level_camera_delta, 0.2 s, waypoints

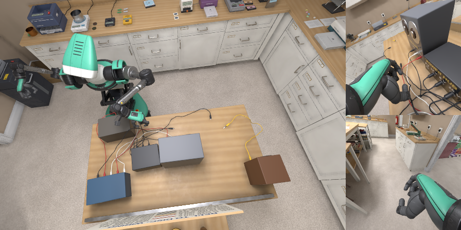R -1121 956 642, 42 88 -24, -49 -1 -87, 14, tips 17 26 107, 17 68 107, 6 43 74, -10 40 66, -21 39 60. L -257 962 369, 9 96 -26, -99 6 -10, 17, tips 17 -25 106, 17 -69 107, 6 -44 74, -10 -40 66, -22 -39 60. Base. Camera 1110, -5 90 43, 100 5 0

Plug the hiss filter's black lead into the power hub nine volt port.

R500500500500500500499t500500500i500500500m500500500r500500500l500500500 L542502512497482500499t500500500i500501500m500500500r500500500l501500500 B500500500
